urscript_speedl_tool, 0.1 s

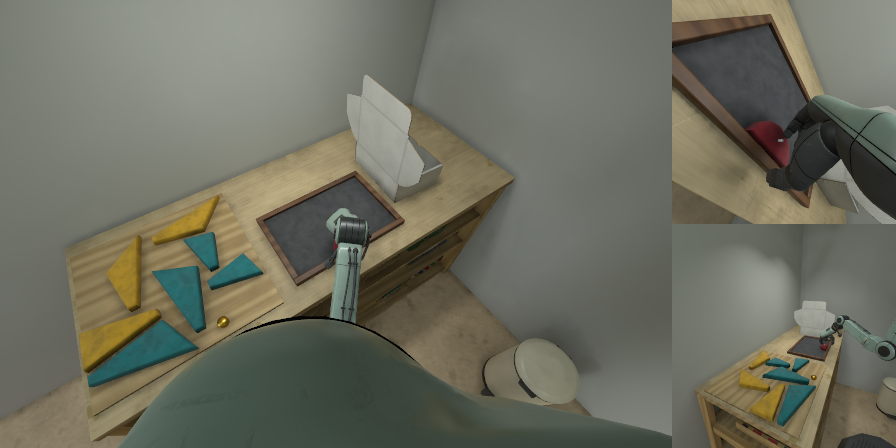R 47 797 509, 40 90 16, -55 10 83, 41, tips 19 14 148, 19 96 150, 8 52 89, -13 48 80. Base. Camera 857, 0 82 58, 100 0 0

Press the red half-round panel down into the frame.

speedl(in_tool([-0.014, 0.002, -0.063, -0.05, 0.00, -0.08]), a=5)
rq_move(147)
set_thumb([0.005, -0.020, 0.000])
set_index([0.005, 0.035, -0.002])
set_middle([0.000, 0.000, 0.000])
set_ring([0.000, 0.000, 0.000])
set_base([0.000, 0.000, 0.00])
